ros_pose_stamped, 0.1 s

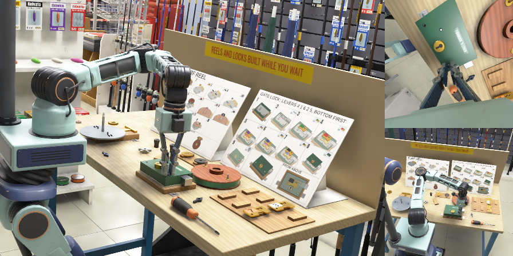R 296 -266 931, -1 0 -100, 99 -16 -1, 9. Base. Camera -475 -1557 1480, 53 81 -27, 85 -52 9
pose: {position: {x: 0.2959, y: -0.2662, z: 0.9310}, orientation: {x: -0.761, y: -0.649, z: 0.003, w: 0.003}}
gripper: {position: 0.0093}
base: {forward: 0.0000, left: 0.0000, turn_left: 0.000}

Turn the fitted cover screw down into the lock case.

pose: {position: {x: 0.2960, y: -0.2662, z: 0.9350}, orientation: {x: -0.761, y: -0.649, z: 0.004, w: 0.004}}
gripper: {position: 0.0262}
base: {forward: -0.0001, left: 0.0000, turn_left: 0.000}
